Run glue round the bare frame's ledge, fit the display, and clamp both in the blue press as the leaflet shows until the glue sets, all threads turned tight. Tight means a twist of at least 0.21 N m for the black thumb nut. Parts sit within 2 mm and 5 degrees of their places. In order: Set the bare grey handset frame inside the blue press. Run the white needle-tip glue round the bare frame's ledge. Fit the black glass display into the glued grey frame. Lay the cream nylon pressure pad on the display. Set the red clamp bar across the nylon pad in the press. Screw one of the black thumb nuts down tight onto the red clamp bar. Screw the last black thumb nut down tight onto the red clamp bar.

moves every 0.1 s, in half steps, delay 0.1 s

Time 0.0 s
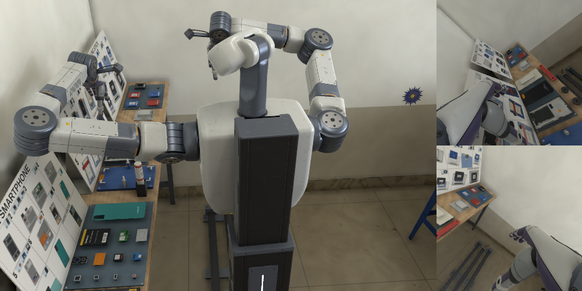C533 R493647600500600500490500599096t515488623i521606624m504606625r487607622l472604602e578617575 L396663567500600500510500401096t515512623i521394624m504394625r487393622l472396602e385625462

hold
R500496500 L500496500
R500486500e500486500 L500486500e500486500
R500472500e500470500 L500472500e500470500
R500458500e500458500 L500458500e500456500
R500448500e499452498 L500446500e501454502
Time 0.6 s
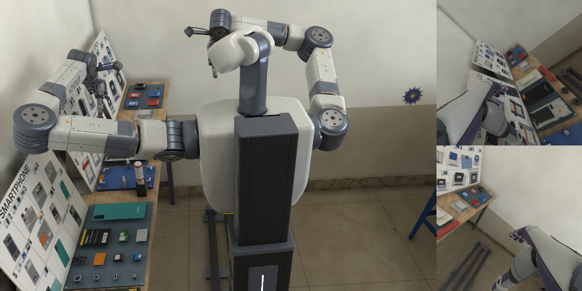C533 R493643600500600500490500599096t515488623i521606624m504606625r487607622l472604602e578612575 L396659567500600500510500401096t515512623i521394624m504394625r487393622l472396602e385621462

R500444500e499452498 L500444500e499456502
R500448500e499452498 L500448500e498458501
R500452500e500454500 L500454500e500456500
R500460500e500458500 L500460500e500456500
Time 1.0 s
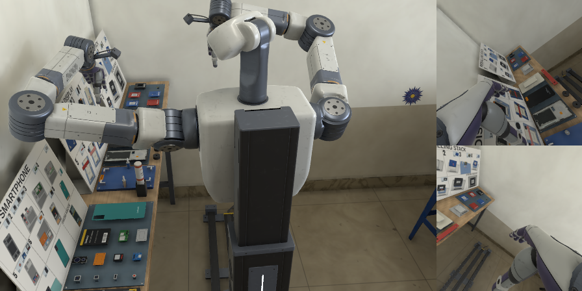C533 R493633600500600500490500599096t515488623i521606624m504606625r487607622l472604602e577605574 L396650567500600500510500401096t515512623i521394624m504394625r487393622l472396602e385614462

R500460500e500458500 L500458500e500456500
R500460500e500458500 L500458500e500456500
R500456500e500456500 L500458500e500456500
R500456500e500456500 L500458500e500456500
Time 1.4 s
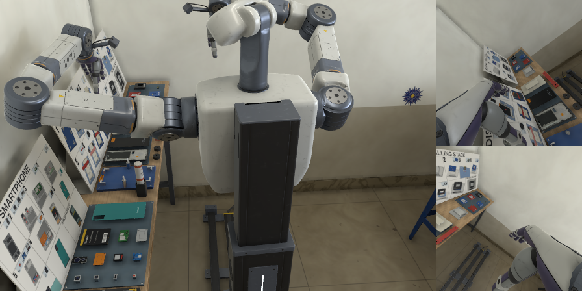C533 R493624600500600500490500599096t515488623i521606624m504606625r487607622l472604602e577594574 L396640567500600500510500401096t515512623i521394624m504394625r487393622l472396602e385603462

R500456500e500456500 L500456500e500456500
R500460500e500458500 L500458500e500458500
R500460500e500458500 L500460500e500458500
R500466500e501462502 L500468500e499458498
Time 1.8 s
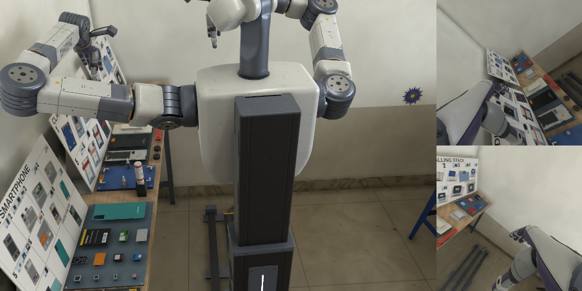C533 R493615600500600500490500599096t515488623i521606624m504606625r487607622l472604602e577585574 L396632567500600500510500401096t515512623i521394624m504394625r487393622l472396602e385595462

R500478500e501472504 L500478500e501466498
hold
L500498500
hold
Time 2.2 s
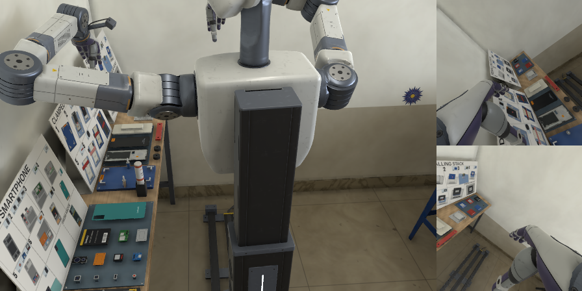C533 R493612600500600500490500599096t515488623i521606624m504606625r487607622l472604602e578582575 L396628567500600500510500401096t515512623i521394624m504394625r487393622l472396602e385590462

hold
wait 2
Rr500499500
Ri501500500m501500500r500482501l500495503
Ri502500500r501452490l503467506
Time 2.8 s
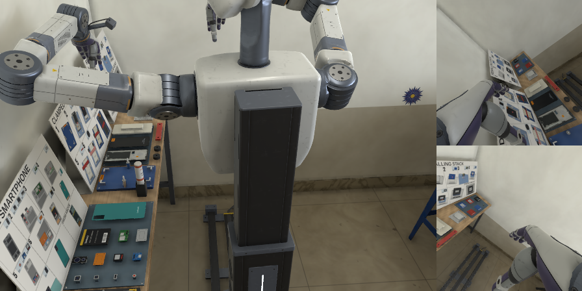C533 R493612600500600500490500599096t515488623i521606624m504606625r487607622l472604602e578582575 L396628567500600500510500401096t515512623i521394624m504394625r487393622l472396602e385590462

Rm502500500r502437461l507440489
Ri502500500r502454449l507441460
Rr502480458l502468454
Rr501497482l501493468
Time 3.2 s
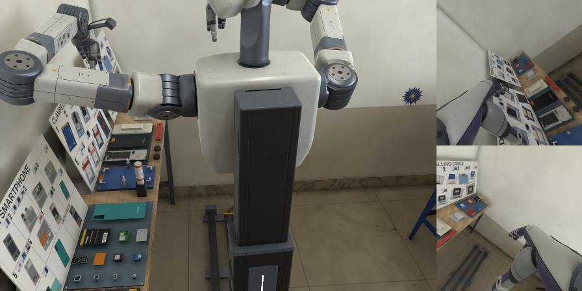C533 R493612600500600500490500599096t515488623i523605624m506606625r489542588l478546593e578582575 L396628567500600500510500401096t515512623i521394624m504394625r487393622l472396602e385590462

Rl501501491
Rr500500495l501501496
R499502498498500501500r500501496
R496504495497498503500r500500498l500500498
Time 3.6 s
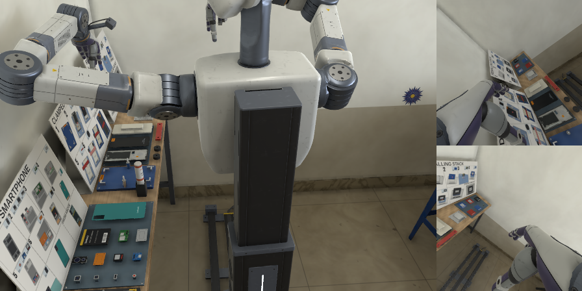C533 R493612600500600500490500599096t515488623i524605624m506606625r490539570l479539562e578582575 L396628567500600500510500401096t515512623i521394624m504394625r487393622l472396602e385590462

R493508490492496507500r500500499l500500499
R489514484484494511500e510512505
R485518477480494516500e514512504
R483520470475492520500e518516505
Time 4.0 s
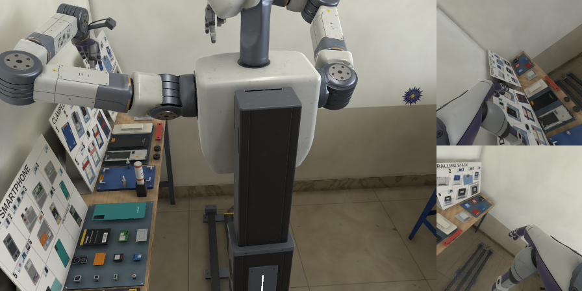C533 R492613598496600495487505599096t515488623i524605624m506606625r490540566l479539560e578584575 L396628567500600500510500401096t515512623i521394624m504394625r487393622l472396602e385590462

R478520463468492526500e521526508
R476516455463490530500e524532510
R474512447456490534500e528540510
R472504440451492539500e530544510
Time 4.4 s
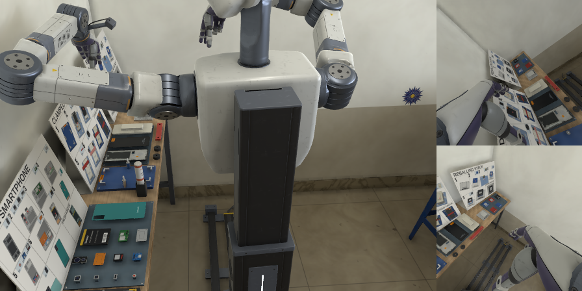C533 R487617590481595474480522595096t515488623i524605624m506606625r490540566l479539560e582588577 L396628567500600500510500401096t515512623i521394624m504394625r487393622l472396602e385590462

R472492435446494543500e534546509
R474478435441496547500e537546506
R479460437433498549500e541552505
R485444442428502553500e542554502
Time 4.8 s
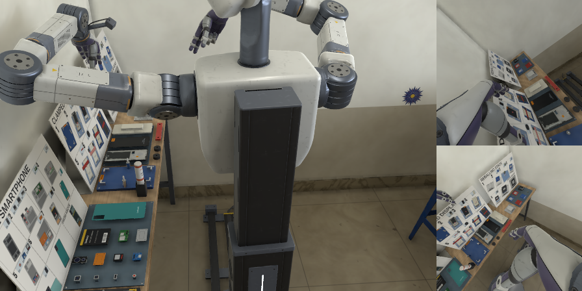C533 R481615577459571443466546582096t515488623i524605624m506606625r490540566l479539560e589596578 L396628567500600500510500401096t515512623i521394624m504394625r487393622l472396602e385590462

R495426454422506554500e546556499
R506412471418510555500e549564496
R517400493412514555500e546564493
R530394516408516554500e549566488
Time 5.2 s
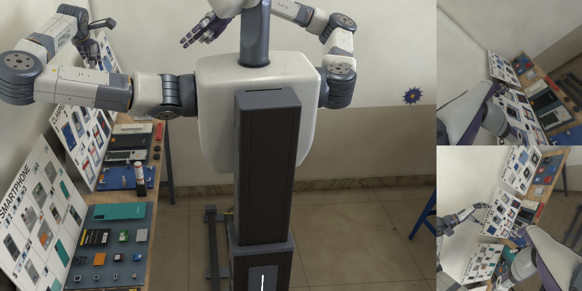C533 R478596566438507422444566550096t515488623i524605624m506606625r490540566l479539560e600610578 L396628567500600500510500401096t515512623i521394624m504394625r487393622l472396602e385590462

R544396541403520552500e549570483
R558400570398524551500e554568478 Le500498500
R573418597395526548500e555566473
R586442621390528545500e555566469
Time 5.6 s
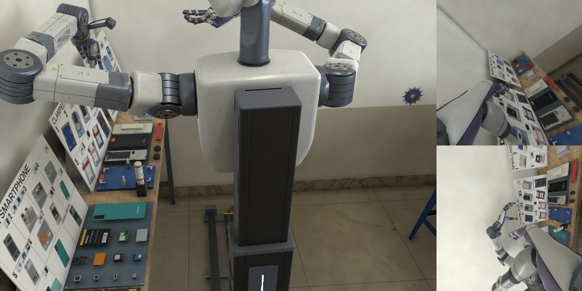C533 R486576573437448443428566519096t515488623i524605624m506606625r490540566l479539560e607619575 L396628567500600500510500401096t515512623i521394624m504394625r487393622l472396602e385590462

R595468637389528539500e556564463
R599504646386528536500e555560459
R604538648386530532500
R607576643385530526500
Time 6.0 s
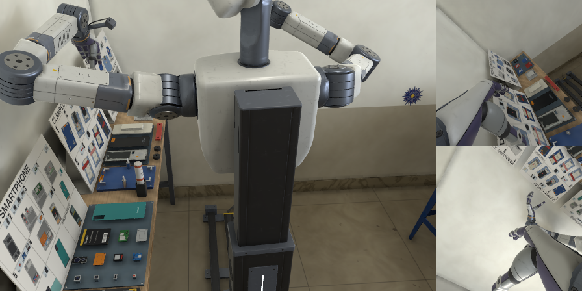C533 R504567601452413509412547491096t515488623i524605624m506606625r490540566l479539560e618631568 L396628567500600500510500401096t515512623i521394624m504394625r487393622l472396602e385590462

R606606627387528521500e548542452
R605636607386528517500e549538448
R601660581388528510500e547534447
R596672549391526505500e545526447
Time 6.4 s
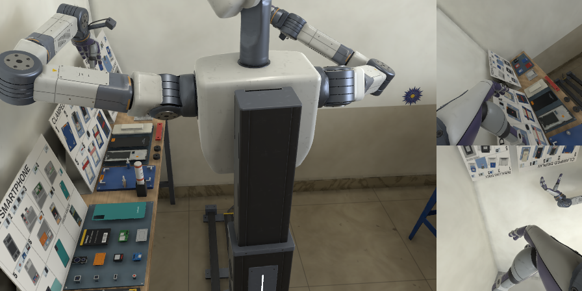C533 R526588630473443577404521482096t515488623i524605624m506606625r490540566l479539560e628639559 L396628567500600500510500401096t515512623i521394624m504394625r487393622l472396602e385590462

R589680519394522502500e543520448
R585678490398520499500e541512448
R581672464400518494500e539506449
R579656441404516493500e536502452
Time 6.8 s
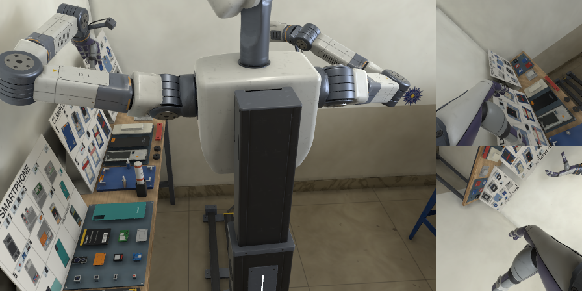C533 R547630635490517598401507489096t515488623i524605624m506606625r490540566l479539560e639643545 L396628567500600500510500401096t515512623i521394624m504394625r487393622l472396602e385590462

R578642425408512492500e531500455
R576622417414510492500e531498455
R573600416422508492500e526494461
R569578417429506494500e523492464
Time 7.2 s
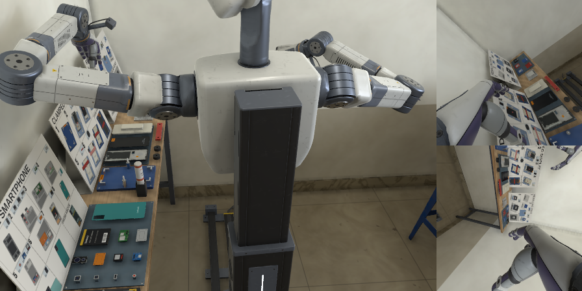C533 R561656621498566575401507492096t515488623i524605624m506606625r490540566l479539560e644643538 L396628567500600500510500401096t515512623i521394624m504394625r487393622l472396602e385590462

R568560419434504495500e521492467
R564544427441502497500e517492472
R558530437448500499500e515492475
R551518445457500502500e512492478
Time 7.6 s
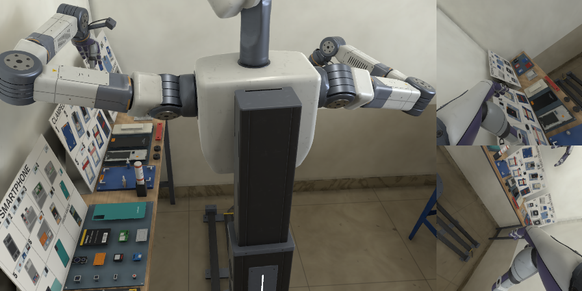C533 R574671603503592538401506492096t515488623i524605624m506606625r490540566l479539560e648642530 L396628567500600500510500401096t515512623i521394624m504394625r487393622l472396602e385590462

R547510453461500503500e511492480
R541504461468500503500e509494483
R532500468474500504500e507494488
R526498474480500504500e505496490
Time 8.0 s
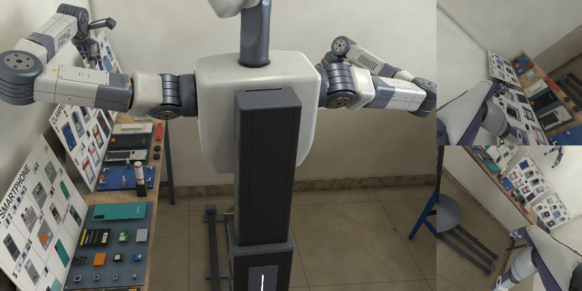C533 R583673592501599512400502490096t515488623i524605624m506606625r490540566l479539560e651640526 L396628567500600500510500401096t515512623i521394624m504394625r487393622l472396602e385590462

R519498480484500503500
R513498488490500501500
R507498494494500500500
hold
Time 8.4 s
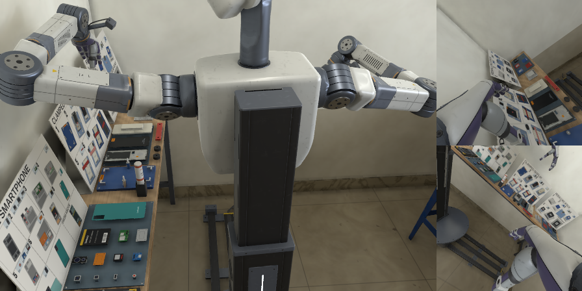C533 R588673587499600501400499490096t515488623i524605624m506606625r490540566l479539560e652639524 L396628567500600500510500401096t515512623i521394624m504394625r487393622l472396602e385591462

R500500500
hold
hold
L533496499
L567492495
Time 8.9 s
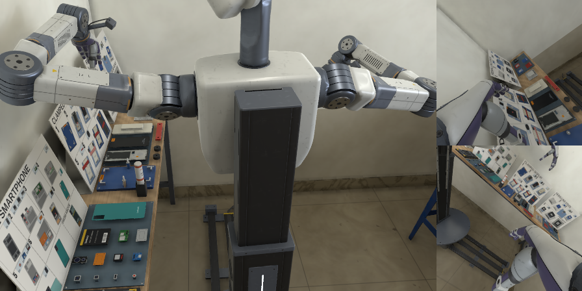C533 R588673587499600500400499490096t515488623i524605624m506606625r490540566l479539560e652639524 L396628567500600500510500401096t515512623i521394624m504394625r487393622l472396602e385590462

L596488494
L608488493
L613488494e499476534
L614488491e508454535
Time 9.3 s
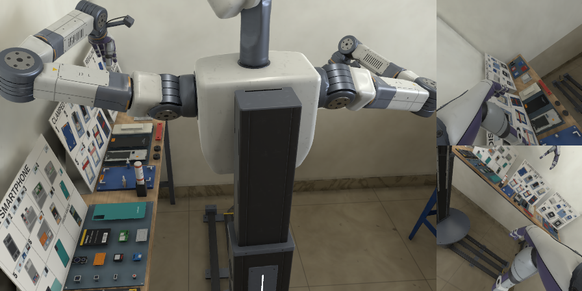C533 R588673587499600500400499490096t515488623i524605624m506606625r490540566l479539560e652639524 L415626566500600500510500401096t515512623i521394624m504394625r487393622l472396602e384588467

L614488491e523426535
L610488492e537410533
L603488495
L586490495
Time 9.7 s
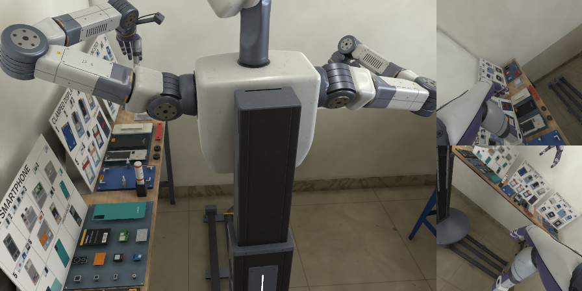C533 R588673587499600500400499490096t515488623i524605624m506606625r490540566l479539560e652639524 L434624564499600500511500401096t515512623i521394624m504394625r487393622l472396602e389576472

L551494497
L518498499
hold
L498500501
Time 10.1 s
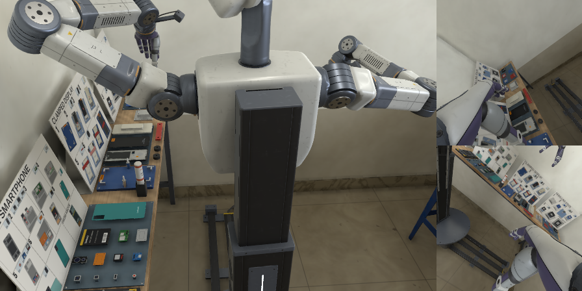C533 R588673587499600500400499490096t515488623i524605624m506606625r490540566l479539560e652639524 L446623563499600500510500401096t515512623i521394624m504394625r487393622l472396602e395565475

hold
hold
hold
hold
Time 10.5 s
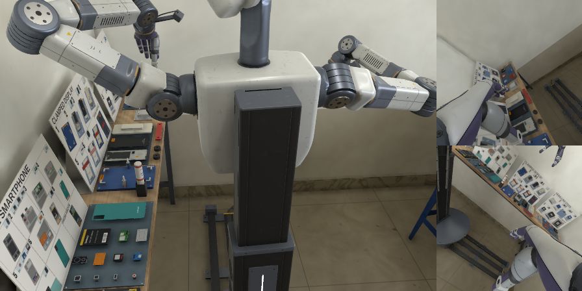C533 R588673587499600500400499490096t515488623i524605624m506606625r490540566l479539560e652639524 L446623564500600500510500401096t515512623i521394624m504394625r487393622l472396602e395565475

B500500504
B501500510
B502500518
B503500525
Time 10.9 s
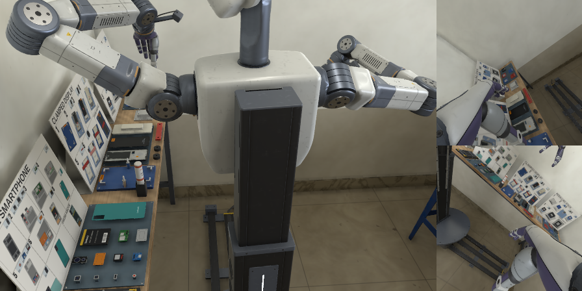C533 R587673588499600500401499489096t515488623i524605624m506606625r490540566l479539560e651639526 L445623563500600500512500401096t515512623i521394624m504394625r487393622l472396602e395565474

L498500501 B503500532
B504499539
B504499545
B505499552
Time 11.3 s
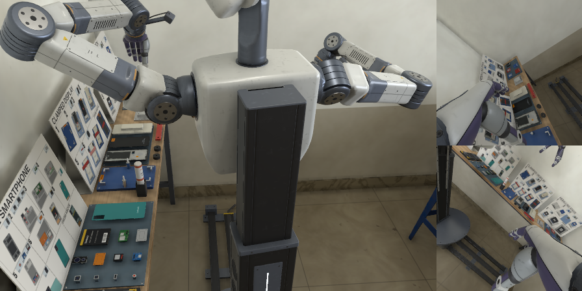C533 R574673596499600500402499479096t515488623i524605624m506606625r490540566l479539560e644639544 L436623556500600500522500402096t515512623i521394624m504394625r487393622l472396602e395566460

B506499558
B507499563
B508498569
B508497573
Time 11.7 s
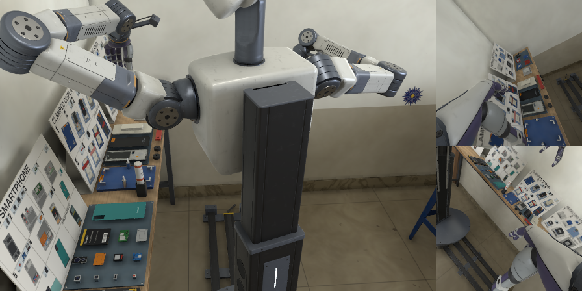C533 R552673606499600499407499462096t515488623i524605624m506606625r490540566l479539560e629639568 L423622542500600500539500408096t515512623i521394624m504394625r487393622l472396602e400566440

B509496576
B509496580
B509496584
B509495585
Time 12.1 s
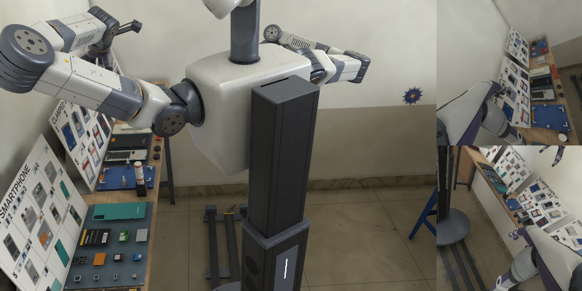C533 R527673613499600499417499445096t515488623i524605624m506606625r490540566l479539560e612639588 L412622526500600500556500417096t515512623i521394624m504394625r487393622l472396602e408566424

B509493587
B509493587
B508493588
B507492586
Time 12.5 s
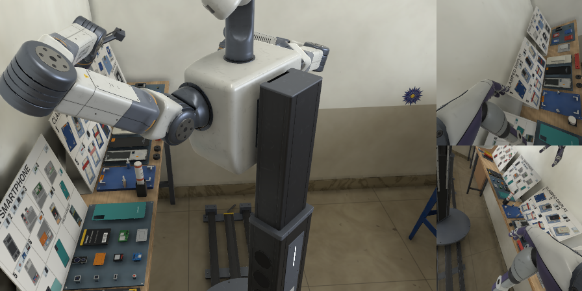C533 R493673615499600499433499426096t515488623i524605624m506606625r490540566l479539560e582639612 L404622501500600500575500434096t515512623i521394624m504394625r487393622l472396602e426566402

B507492587
B507492584
B506491581
B505491579
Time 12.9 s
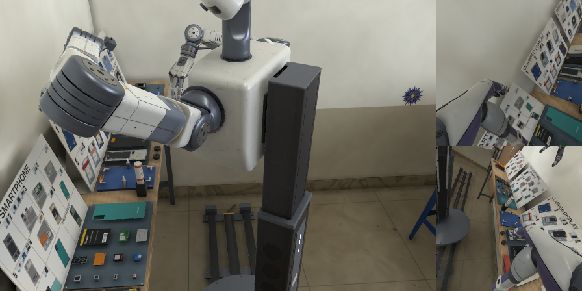C533 R461673608500600499454499411096t515488623i524605624m506606625r490540566l479539560e549639628 L403623477500600500589500454096t515512623i521394624m504394625r487393622l472396602e449566385

B504492576
B503493571
B502493565
B502494560
